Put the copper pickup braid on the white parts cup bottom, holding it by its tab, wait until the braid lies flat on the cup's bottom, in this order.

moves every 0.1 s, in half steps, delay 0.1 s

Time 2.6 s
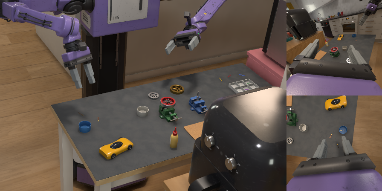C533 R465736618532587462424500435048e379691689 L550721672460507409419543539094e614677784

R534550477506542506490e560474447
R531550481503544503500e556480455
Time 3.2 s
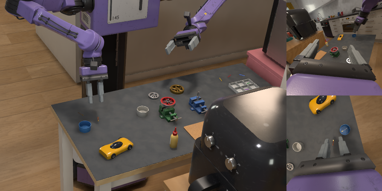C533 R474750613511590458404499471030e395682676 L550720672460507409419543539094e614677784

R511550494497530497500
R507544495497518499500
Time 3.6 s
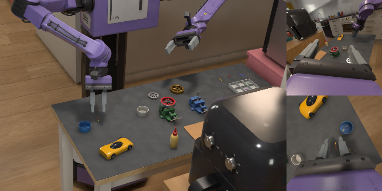C533 R476759612504589455400500490030e402683671 L550720672460507409419543539094e614677784

hold
hold
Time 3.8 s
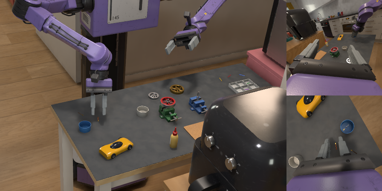C533 R476761612504589455400500491030e403684671 L550720672460507409419543539094e614677784

hold
R500510500500500500492
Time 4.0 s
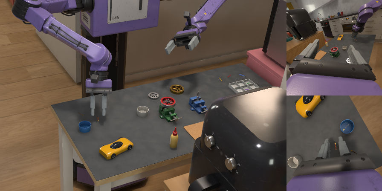C533 R476762612504589455400500491030e403684671 L550720672460507409419543539094e614677784

R500522500500502500485
R500530500
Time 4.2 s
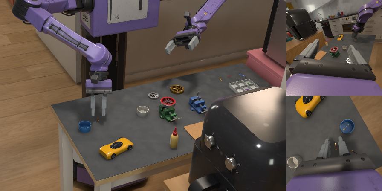C533 R476763612504589455400500491015e403684671 L550720672460507409419543539094e614677784

R500530500500502500495
R500524500
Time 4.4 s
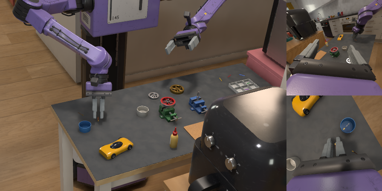C533 R476766612503589455400500492010e404685670 L550720672460507409419543539094e614677784

R500518500
R500512500
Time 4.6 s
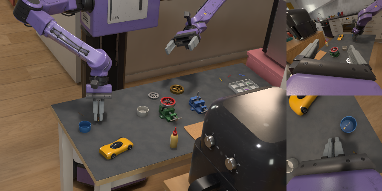C533 R476768611503589455400500492010e404686670 L550720672460507409419543539094e614677784

hold
R500504500
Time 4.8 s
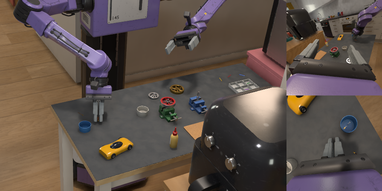C533 R476769611503589455400500492010e404686669 L550720672460507409419543539094e614677784

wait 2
R500504500500500500496
hold
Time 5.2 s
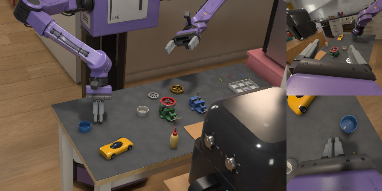C533 R476769611503589454400500492010e404686669 L550720672460507409419543539094e614677784

hold
hold
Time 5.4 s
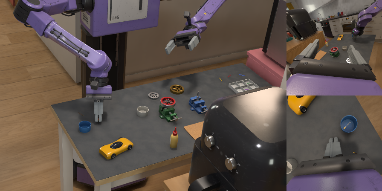C533 R476769611503589454400500492003e404686669 L550720672460507409419543539094e614677784

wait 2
R500494500
R505484502500498500500
R517466507497492499500
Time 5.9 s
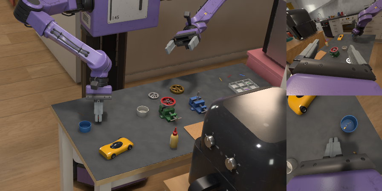C533 R476769611503589454400500492003e404686669 L550720672460507409419543539094e614678784

R534454512492486496500
R553450519485478495500e503480503
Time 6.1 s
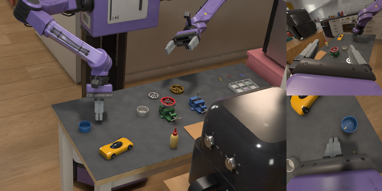C533 R477766612504589454400500491003e404686670 L550720672460507409419543539094e614678784

R572454526481472494500e511478500
R585462530480466492500
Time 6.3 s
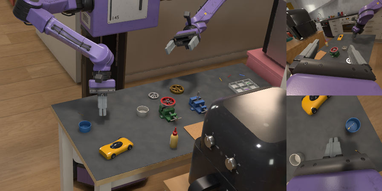C533 R481761613509587451401501485003e404684670 L550720672460507409419543539094e614677784

R590472532480464490500
R592480534478464491500
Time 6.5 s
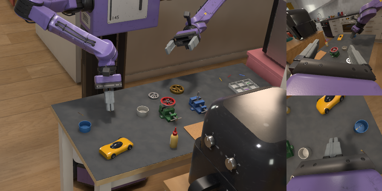C533 R489758616516583447403502474003e406682670 L550720672460507409419543539094e614678784

R593486535478466491500
R595490535478466491500
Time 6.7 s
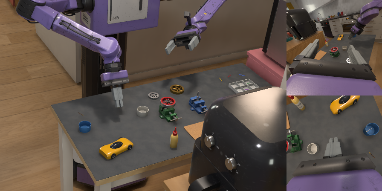C533 R497756619524579444407502463003e408682669 L550720672460507409419543539094e614678784

R592496534480466490500
R583504530480468492500
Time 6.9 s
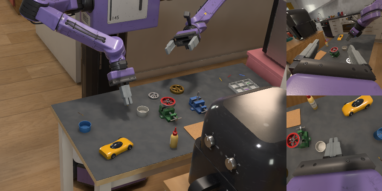C533 R506755622532574441411502454003e411682667 L550720672460507409419543539094e614678784

R569508527485472493500e538504487
R546514518490482495500e533498491
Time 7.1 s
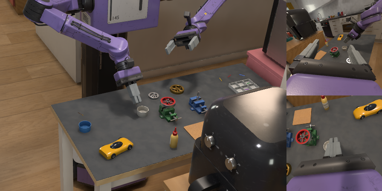C533 R514755625541569440417501444003e415683666 L550720672460507409419543539094e614678784

R529514509e530494494
R512512504
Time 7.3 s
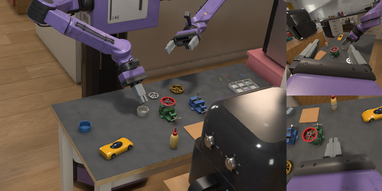C533 R519756627546566441421500439003e418683665 L550720672460507409419543539094e614677784

hold
hold
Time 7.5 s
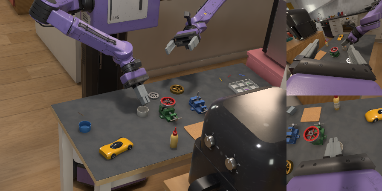C533 R521757628547566441422500438003e420683664 L550720672460507409419543539094e614677784

R500500500
hold
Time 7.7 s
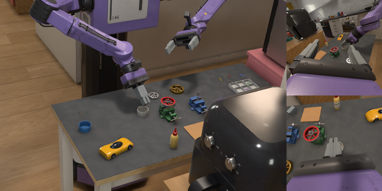C533 R521757628547566441422500438003e420683664 L550720672460507409419543539094e614677784

R500500500
R497506497
R492512496
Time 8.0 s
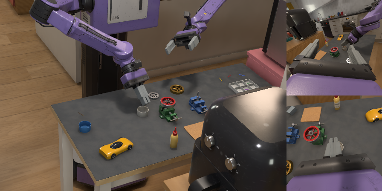C533 R521757628547566441422500438003e421683664 L550720672460507409419543539094e614677784

R492520496e504500499
R495522498e510496499
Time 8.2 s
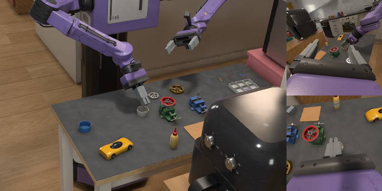C533 R520758627547566441422500438003e420683664 L550720672460507409419543539094e614677784

R499524498e516494499
R500524500e516496499
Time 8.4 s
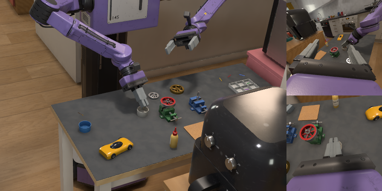C533 R520760627547566441422500438003e421683664 L550720672460507409419543539094e614677784

R500520500e516496499
R500516500e512498498
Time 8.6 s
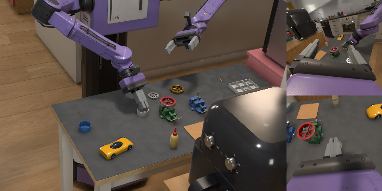C533 R520763627547566441422500438003e423683664 L550720672460507409419543539094e614678784

R500510500e506500498
Re504500499
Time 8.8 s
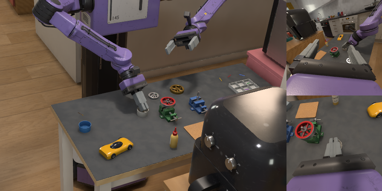C533 R520764627547566441422500438003e424682664 L550720672460507409419543539094e614677784

hold
hold
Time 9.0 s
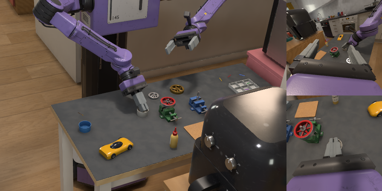C533 R520765627547566441422500438003e424682664 L550720672460507409419543539094e614677784

hold
R500500500500500500505
hold
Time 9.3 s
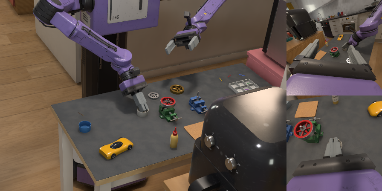C533 R520765627547566441422500438003e424682664 L550720672460507409419543539094e614677784

R500496500
R500492500
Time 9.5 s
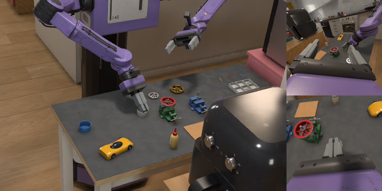C533 R520765627547566441422500438006e424682664 L550720672460507409419543539094e614677784

R500484500
R500474500
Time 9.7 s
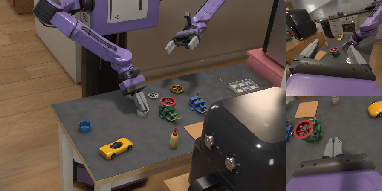C533 R520764627547566441422500438006e424682664 L550720672460507409419543539094e614677784

R498462501503500501500
R497452503506500504500
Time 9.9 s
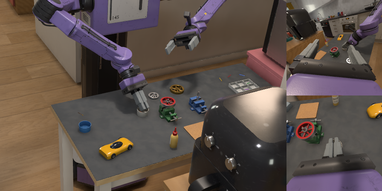C533 R520762627547566441422500438006e423681664 L550720672460507409419543539094e614677784

R494446506515500512500e486466515
R489440512524500519500e484472514
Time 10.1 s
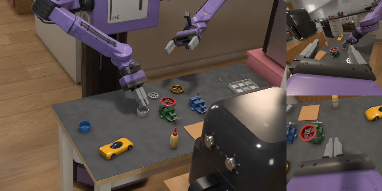C533 R519758627546567442421500438006e422678665 L550720672460507409419543539094e614677784

R486440520529500524540e486472515
R479442526533500527540e493466515
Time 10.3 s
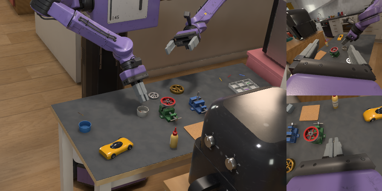C533 R519753628542573446421500438006e421675667 L550720672460507409419543539094e614677784

R477448531532500525540
R478454533531500523540
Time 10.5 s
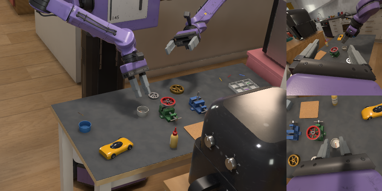C533 R517748630536581453421500438046e420673668 L550720672460507409419543539094e614678784

R482466527526500519537
R486478520517500513500
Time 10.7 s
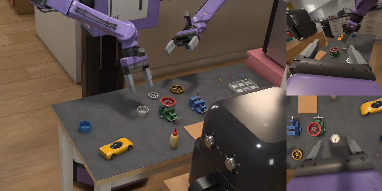C533 R515743633530587462421500438086e420670669 L550720672460507409419543539094e614677784

R491488512512500509500
hold
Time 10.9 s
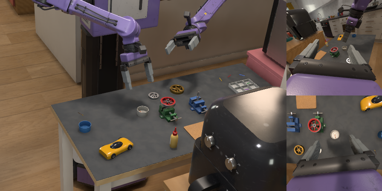C533 R513741635526591467421500438094e420668670 L550720672460507409419543539094e614677784

R499498503
R501500502500500500500
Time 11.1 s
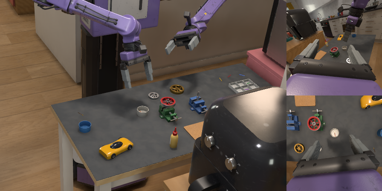C533 R513740636524592470421500438094e420668670 L550720672460507409419543539094e614677784

hold
R500500500
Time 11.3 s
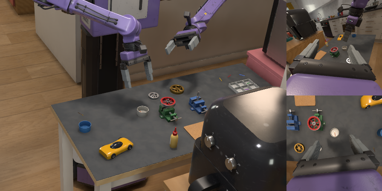C533 R513740636524592470421500438094e420668670 L550720672460507409419543539094e614677784

hold
hold
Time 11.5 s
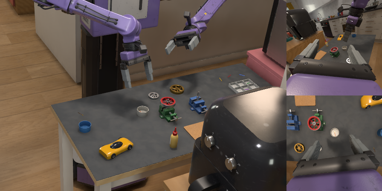C533 R513740636524592470421500438094e420668670 L550720672460507409419543539094e614677784

hold
hold
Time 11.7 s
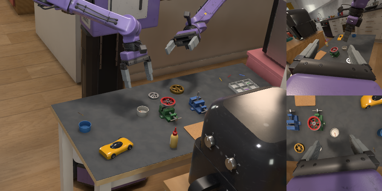C533 R513740636524592470421500438094e420668670 L550720672460507409419543539094e614677784

hold
hold
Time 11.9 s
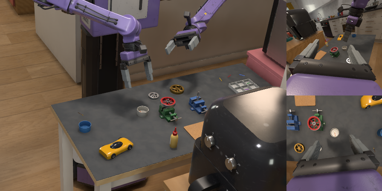C533 R513740636524592470421500438094e420668670 L550720672460507409419543539094e614677784

hold
hold
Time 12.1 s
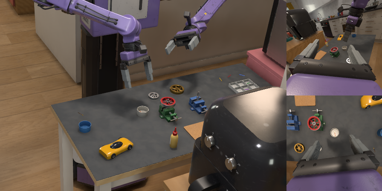C533 R513740636524592470421500438094e420668670 L550720672460507409419543539094e614677784

hold
hold
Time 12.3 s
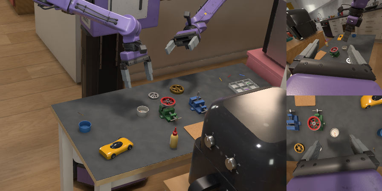C533 R513740636524592470421500438094e420668670 L550720672460507409419543539094e614677784

hold
hold
